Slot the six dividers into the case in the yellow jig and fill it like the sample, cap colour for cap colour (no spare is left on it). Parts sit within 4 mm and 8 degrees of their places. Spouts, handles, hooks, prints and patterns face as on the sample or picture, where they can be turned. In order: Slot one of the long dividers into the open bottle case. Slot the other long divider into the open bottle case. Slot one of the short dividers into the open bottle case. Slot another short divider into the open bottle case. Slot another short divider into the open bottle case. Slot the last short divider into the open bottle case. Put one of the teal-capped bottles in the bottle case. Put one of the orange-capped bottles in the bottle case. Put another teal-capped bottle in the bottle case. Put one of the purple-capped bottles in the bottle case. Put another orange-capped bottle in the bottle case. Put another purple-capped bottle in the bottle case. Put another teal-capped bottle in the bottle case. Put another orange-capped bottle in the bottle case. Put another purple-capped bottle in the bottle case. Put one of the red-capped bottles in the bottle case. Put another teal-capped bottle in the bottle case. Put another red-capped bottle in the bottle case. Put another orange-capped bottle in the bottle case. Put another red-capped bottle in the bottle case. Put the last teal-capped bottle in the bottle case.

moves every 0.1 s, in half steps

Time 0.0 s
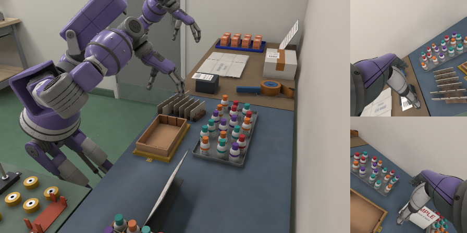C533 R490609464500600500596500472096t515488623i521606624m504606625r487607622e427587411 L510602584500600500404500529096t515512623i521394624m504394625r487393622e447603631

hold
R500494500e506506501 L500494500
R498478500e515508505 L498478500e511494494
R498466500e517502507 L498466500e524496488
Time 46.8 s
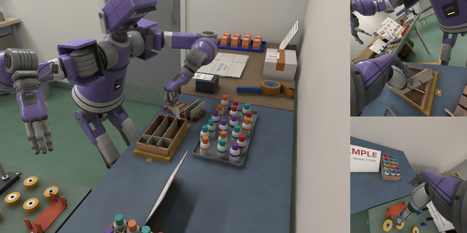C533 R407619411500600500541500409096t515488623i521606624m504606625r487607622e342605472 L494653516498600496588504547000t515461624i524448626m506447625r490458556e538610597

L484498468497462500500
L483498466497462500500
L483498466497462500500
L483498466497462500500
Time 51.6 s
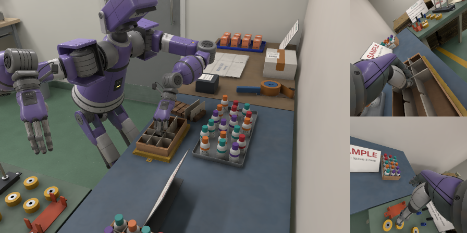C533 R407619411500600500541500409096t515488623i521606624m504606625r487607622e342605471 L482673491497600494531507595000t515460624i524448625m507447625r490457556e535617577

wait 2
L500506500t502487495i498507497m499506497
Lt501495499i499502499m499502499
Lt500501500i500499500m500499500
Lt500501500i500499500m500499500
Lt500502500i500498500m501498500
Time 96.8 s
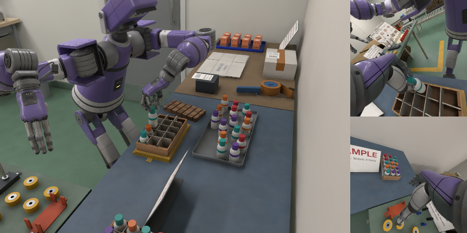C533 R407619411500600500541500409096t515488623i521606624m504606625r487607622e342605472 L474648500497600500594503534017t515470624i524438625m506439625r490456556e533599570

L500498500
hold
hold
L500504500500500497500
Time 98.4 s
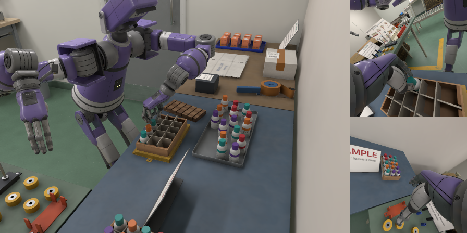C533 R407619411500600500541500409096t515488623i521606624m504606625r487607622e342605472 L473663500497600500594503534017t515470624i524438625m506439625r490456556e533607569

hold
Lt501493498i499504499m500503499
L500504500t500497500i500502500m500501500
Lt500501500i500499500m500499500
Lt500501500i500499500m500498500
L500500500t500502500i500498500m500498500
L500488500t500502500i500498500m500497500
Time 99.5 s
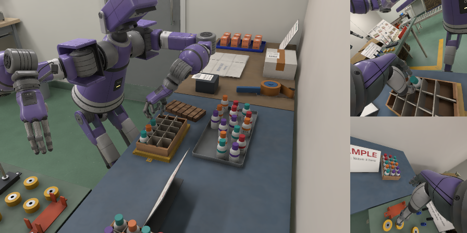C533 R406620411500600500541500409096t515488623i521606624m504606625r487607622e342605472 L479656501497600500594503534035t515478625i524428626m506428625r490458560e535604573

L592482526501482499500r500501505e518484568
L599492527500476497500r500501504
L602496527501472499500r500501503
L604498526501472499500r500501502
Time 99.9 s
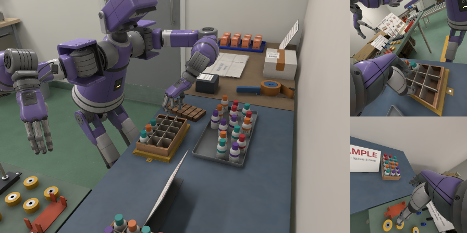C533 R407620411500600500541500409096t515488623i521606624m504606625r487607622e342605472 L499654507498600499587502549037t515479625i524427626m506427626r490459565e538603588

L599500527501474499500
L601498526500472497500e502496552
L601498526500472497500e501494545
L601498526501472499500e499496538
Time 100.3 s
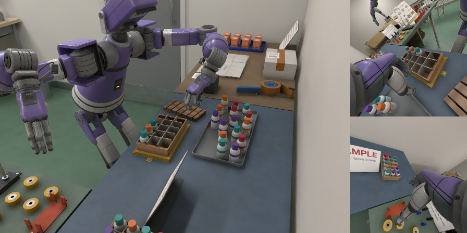C533 R407620411500600500541500409096t515488623i521606624m504606625r487607622e342606471 L521653512500600499576501566037t515479625i524427626m506427626r490460566e538603599

L599502527501474499500e499500530
L594508524501482499500e499504518
L582518522501490499500e500510506
L552524512
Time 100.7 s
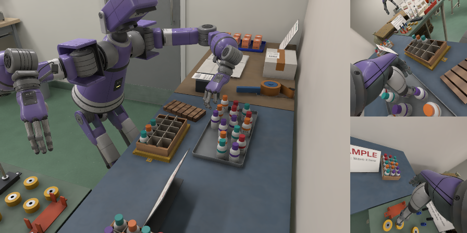C533 R407619411500600500541500409096t515488623i521606624m504606625r487607622e342605472 L538654517500600500566500575037t515479625i524427626m506427626r490460566e538604603

L523526505
L504516501
hold
hold
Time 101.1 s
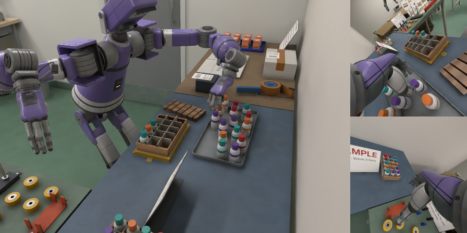C533 R407619411500600500541500409096t515488623i521606624m504606625r487607622e342605472 L543659518500600500566500575037t515479625i524427626m506427626r490460566e538606603

L499512499t500497500i500504500m500503500
L499524501t500494500i500506500m500505500
L499530501500498500500i500506500m500505500
L500528500t500495500i500506500m500505500
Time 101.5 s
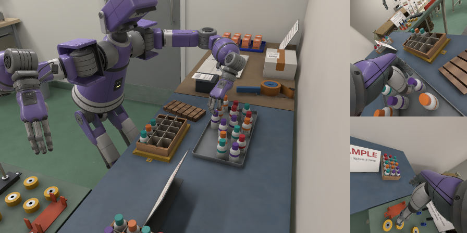C533 R407619411500600500541500409096t515488623i521606624m504606625r487607622e342605472 L543663518500600500565500576027t515474625i524433626m506432626r490460566e538607603

L500522500t500495500i500506500m500505500
L500516500i500506500m500505500
L500508500t500495500i500507500m500505500
L500504500t500501500i500502500m500506500
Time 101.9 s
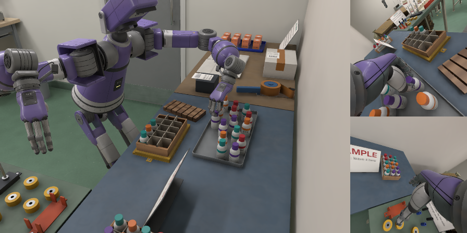C533 R407619411500600500541500409096t515488623i521606624m504606625r487607622e342605472 L543666518500600500565500576018t515471625i524439626m506437626r490460566e538609603

Lt500496499i499503499m500502499
L500500500t501489497i499504498m500503498r500499498
L500488500t501485496i499505498m500503498r500500497
L499470499i499506498m500505498
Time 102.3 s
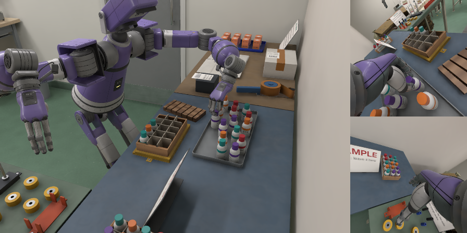C533 R407620411500600500541500409096t515488623i521606624m504606625r487607622e342605472 L543664518500600500565500576017t515470624i524439626m506437626r490460564e538609603

L491444494t501487496i498508497m500507497r500500497e500470503
L480428486t501487496r500500497e500462497
L456432471e500466486
L432446456t502486496i499507498r500500497e500472475
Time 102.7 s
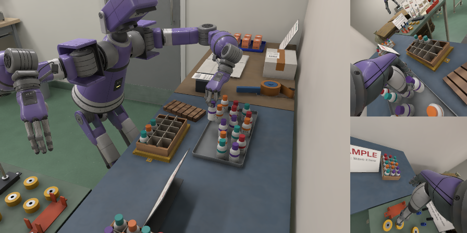C533 R407619411500600500541500409096t515488623i521606624m504606625r487607622e342605471 L538652515500600500565500576016t515470624i524440625m506438625r490460561e538602602

L417470447e500478466
L413484443t502485496i499508498r500499497e500484458
L413492443e498486451
L412492442e495486445
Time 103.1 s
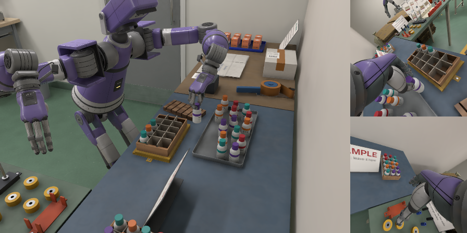C533 R406620411500600500541500409096t515488623i521606624m504606625r487607622e342606471 L518648502500600501565499576016t515470624i524440626m506438625r490459557e538599593

L409492442r500499498e491480438
L407494440e488482435
L412494442e484482431
L413494443e481482434
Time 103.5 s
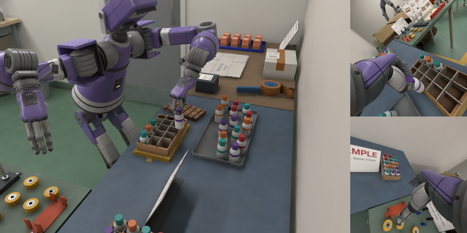C533 R407619411500600500541500409096t515488623i521606624m504606625r487607622e342605471 L499646490500600501565499576016t515470624i524440626m506438625r490458556e536595579

L410490443497500500500e474480427
L410496443e469482425
L416500446e465484427
L424510451e467494434
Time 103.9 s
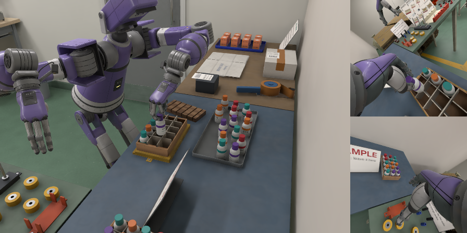C533 R407619411500600500541500409096t515488623i521606624m504606625r487607622e342605471 L483645479500600500565499576016t515470624i524440626m506438625r490458556e529590563

L452518467e477502458
L479522485e488504480
L496516499
hold
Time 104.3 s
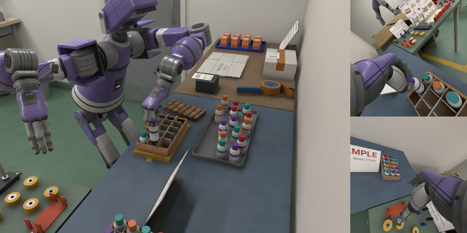C533 R407619411500600500541500409096t515488623i521606624m504606625r487607622e342605471 L476649475500600500565500576016t515470624i524440626m506438625r490458556e526591557

hold
hold
L501504499500500503500
L501510499501500504500
L500518500
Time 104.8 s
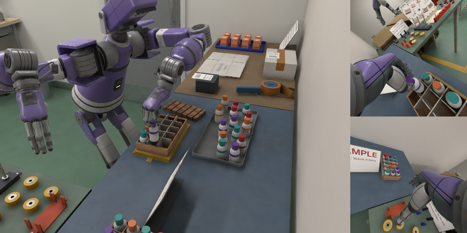C533 R407619411500600500541500409096t515488623i521606624m504606625r487607622e342605471 L476650475499600500565500576016t515470624i524440626m506438625r490458556e526592557

L499526501
L499538501
L500544500
L500546500
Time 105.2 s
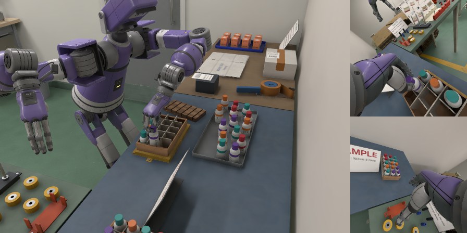C533 R407619411500600500541500409096t515488623i521606624m504606625r487607622e342605471 L476658475499600501565501576016t515470624i524440626m506438625r490458556e527596557

L500544500
L499532499e499514496
L499524499e497506494
hold
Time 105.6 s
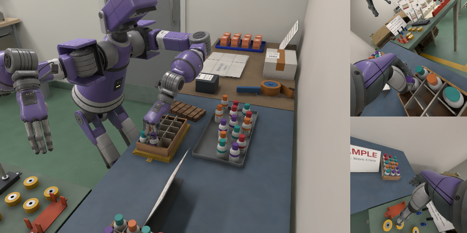C533 R407619411500600500541500409096t515488623i521606624m504606625r487607622e342605472 L476665475498600501565501576016t515470624i524440626m506438625r490458556e526600556

hold
L501500501
hold
Lt501489497i499506498m500505498r500499500
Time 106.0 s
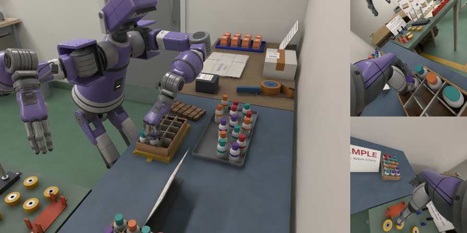C533 R407619411500600500541500409096t515488623i521606624m504606625r487607622e342605471 L476665475498600501565501576016t515470624i524440626m506438625r490458556e526600556

L500502500t500496499i500502499m500502499
Lt500501500i500499500m500499500r500501500
Lt500501500i500499500m500499500r500501500
L500500500t500502500i500498500m500498500
L500486500t500502500i500497500m500498500
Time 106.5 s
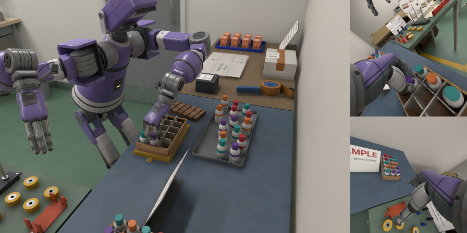C533 R407619411500600500541500409096t515488623i521606624m504606625r487607622e342605471 L476665475499600501565501576020t515472624i525438626m506436625r490458556e526600556

L506470500t500506500i500493500m500494500r500500502
L534456502t500508500i499490500m500492500r500501505
L567454503500494500500t500506500r500502506
L595466503500482500500r500502506e522488544
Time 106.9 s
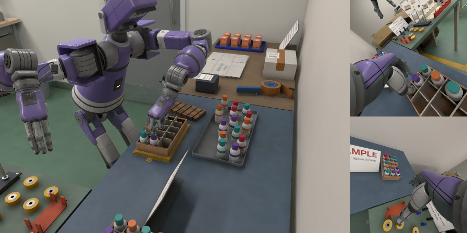C533 R406620411500600500541500409096t515488623i521606624m504606625r487607622e342605471 L483657475499600500564501577035t515479624i524428626m506428625r490459560e528598560

L609482503500472500500r500500505e520486545
L616490504500466500500
L616494504501464499500r500499502
L615496503501462499500
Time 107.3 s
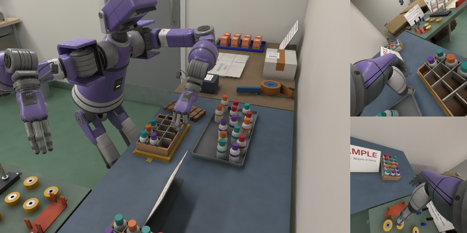C533 R407619411500600500541500409096t515488623i521606624m504606625r487607622e342605472 L507655476498600500544500590037t515479624i524427626m506427625r490460565e532596569

L615496503500462497500r500500501e509492528
L616496504500462497500e507494524
L616496504499464499500e504494516
L608502504499474499500e504510504
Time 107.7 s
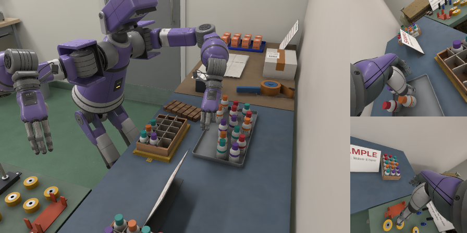C533 R407620411500600500541500409096t515488623i521606624m504606625r487607622e342606471 L531654477499600500518500598038t515480624i524427626m506427625r490460566e534596573

L598508503499482499500e503520497
L562526502e501528493
L530524498e499516496
L507520499e499510499
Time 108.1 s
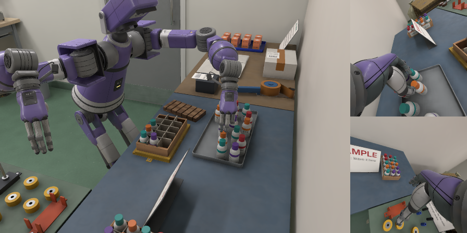C533 R407619411500600500541500409096t515488623i521606624m504606625r487607622e342606471 L545658477499600500510500599038t515480624i524427626m506427625r490460566e534600573

L501508501
L499502501501500499500
hold
hold
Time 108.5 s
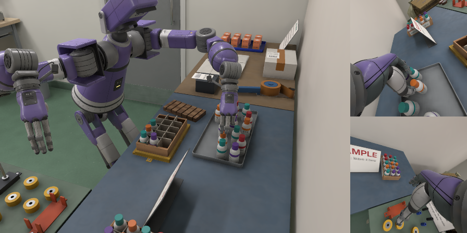C533 R407619411500600500541500409096t515488623i521606624m504606625r487607622e342605472 L546659477500600500510500599038t515480624i524427626m506427625r490460566e534600573

L500510500t500497500i500504500m500503500
L500522500t500495500i500506500m500505500
L500530500t500495500i500506500m500505500
L499528499t500495500i500506500m500505500
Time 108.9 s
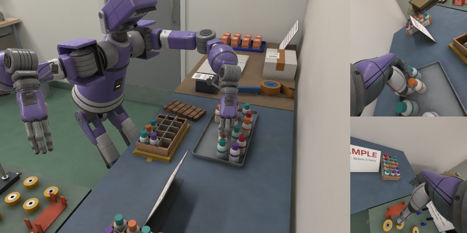C533 R407619411500600500541500409096t515488623i521606624m504606625r487607622e342605472 L546663478500600500510500599029t515475624i524432626m506431625r490460566e534603572

L499522499t500496500i500506500m500505500
L500516500t500496500i500506500m500505500
Lt500496500i500507500m500505500
L500502500t500495500i500507500m500505500
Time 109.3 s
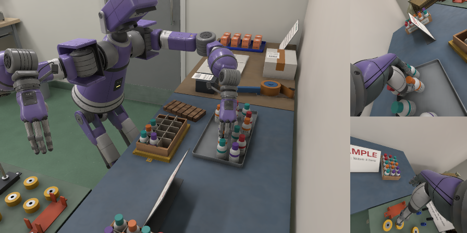C533 R407619411500600500541500409096t515488623i521606624m504606625r487607622e342605472 L545666477500600500510500599020t515472625i524438626m506436625r490460566e534605572

Lt500497499i500503499m500501499
L500498500t501491497i499504498m500503498r500500499
L500486500t502486495i498506497m500505497r500500497
L496468501t502485495i498507497
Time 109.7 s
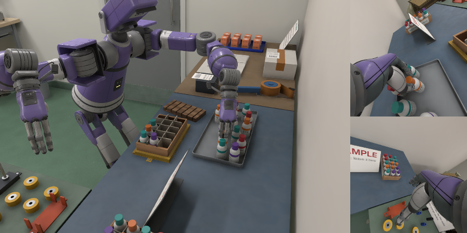C533 R407620411500600500541500409096t515488623i521606624m504606625r487607622e342605472 L545665477500600500510500599017t515470624i524440626m506438625r490459565e534604572

L476446505t501486496i498508497m500507497r500500497
L452436506500496500500r500500497e502446518
L422446508500484500500e497426520
L400464511500474500500m499507498r500500497e489416514
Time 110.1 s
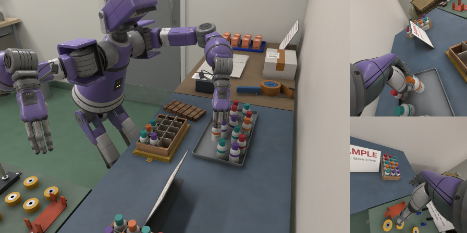C533 R407619411500600500541500409096t515488623i521606624m504606625r487607622e342605472 L536654479500600500505500600016t515470624i524440625m507438625r490459561e534593575

L390476513500466500500e479412502
L388482514500462503500r500499497e472420489
L387482513500462503500
L388484514500462503500
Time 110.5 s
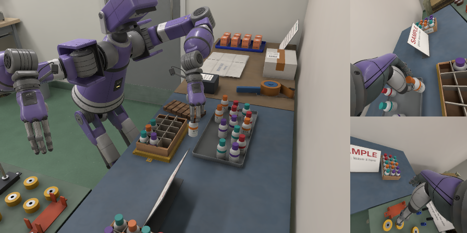C533 R406620411500600500541500409096t515488623i521606624m504606625r487607622e342606471 L513649482500600500480500598016t515470624i524440625m506438625r490459558e529577574

L386482511499460501500r500499498
L387486513501460501500e463474444
L390490513501468501500e464488440
L403498511500480500500
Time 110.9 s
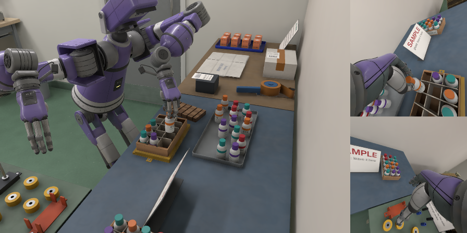C533 R406619411500600500541500409096t515488623i521606624m504606625r487607622e342605471 L489646484500600500455500589016t515470624i524440625m506438625r490458556e521571563

L434512508500490500500
L469520503
L490518502
L497508500500500503500t501491498i499506498m500504498r500499500
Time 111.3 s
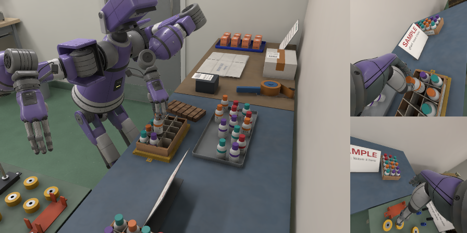C533 R407620411500600500541500409096t515488623i521606624m504606625r487607622e342605472 L480649485501600500451500587016t515470624i524440625m506438625r490458556e518572556

hold
hold
L500502500500500494500
L500508500500500492500
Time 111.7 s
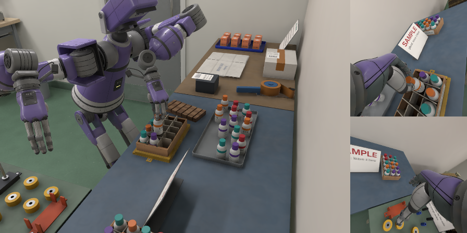C533 R407619411500600500541500409096t515488623i521606624m504606625r487607622e342605472 L480649485501600500451501587017t515471624i524440625m506438625r490457556e517572556

L499518499
L500528500
L500538500
L500544500
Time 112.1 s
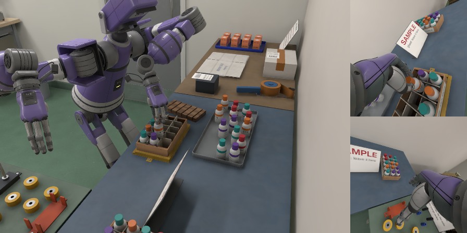C533 R407619411500600500541500409096t515488623i521606624m504606625r487607622e342605472 L480655485503600500451502587017t515471624i524440625m506438625r490457556e517575553

L499546499e498526482
L497544500e497522483
L499532501
L500522500
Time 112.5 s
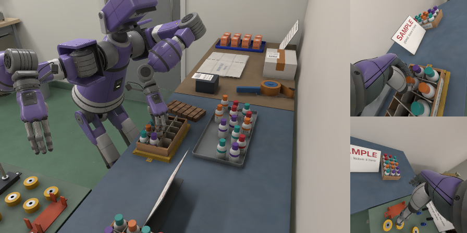C533 R406620411500600500541500409096t515488623i521606624m504606625r487607622e342606471 L479664485503600500451501587017t515471624i524440625m506438625r490457556e517580550

L501510499
L500504500
hold
hold
L500500500t500492498i499504499m500503499
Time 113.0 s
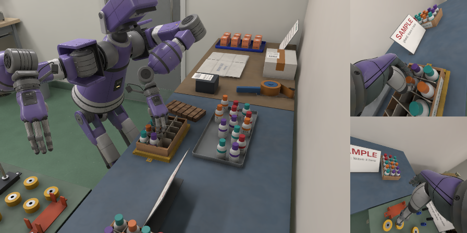C533 R407619411500600500541500409096t515488623i521606624m504606625r487607622e342606471 L479665485503600500451502587017t515471624i524440625m506438625r490457556e517581550

L500502500t500497500i500501500m500501500
Lt500501500i500499500m500499500
L500500500t500501500i500499500m500499500
L500488500t500502500i500498500m500498500
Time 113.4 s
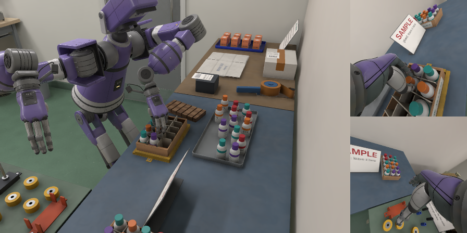C533 R407619411500600500541500409096t515488623i521606624m504606625r487607622e342606471 L479665485503600500451502587020t515472624i524438626m506437625r490457556e517581550

L504474501t500502500i500498500m500497500
L524460507t500506500i500493500m500494500r500501502
L551452511t500507500i500490500m500492500r500501505e520466551
L577462516t500505500r500503507e530472566
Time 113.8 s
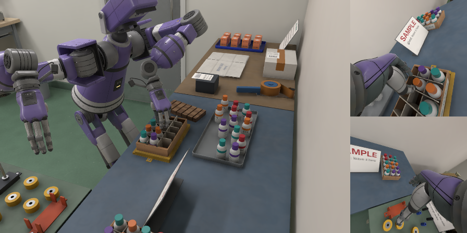C533 R406620411500600500541500409096t515488623i521606624m504606625r487607622e342606471 L484658486503600500451502587031t515477624i524432626m506431625r490458558e520576556

L595476520r500502507e539486577
L601490523e542498580
L604494523500500503500r500500503e536504577
L602496521e529506570
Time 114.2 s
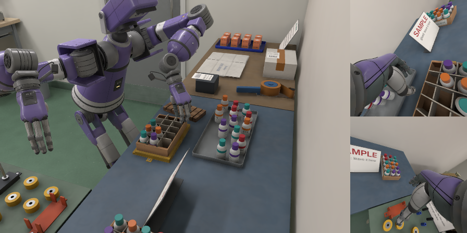C533 R407619411500600500541500409096t515488623i521606624m504606625r487607622e342605472 L505654491502600500451501587037t514479624i524427626m506428625r490460565e527575572

L602498521e525508566
L602496521e521510562
L602496524500498503500e515508556
L601496523
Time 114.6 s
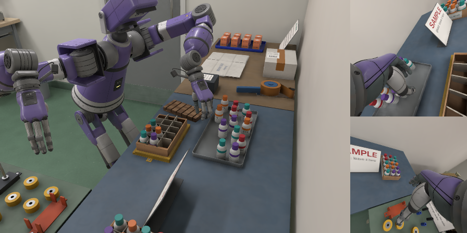C533 R407620411500600500541500409096t515488623i521606624m504606625r487607622e342605472 L527654496501600500451500587037t514480624i524427626m506428625r490460566e532577585

L599496521
L595506520500500500500
L584514517e516540527
L552522512
